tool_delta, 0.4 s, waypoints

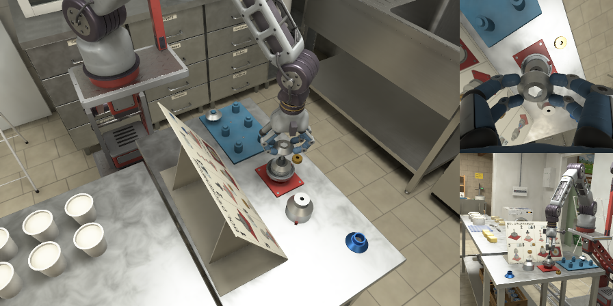R 146 667 606, 0 100 0, 100 0 5, 41, tips 19 -31 131, 18 27 130, -18 27 130, -18 -29 130. Base. Camera 1657, 0 75 66, 100 1 0

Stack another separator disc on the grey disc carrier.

R500502515501502495485t500503499i500495498m500495499r500507498 B500500500
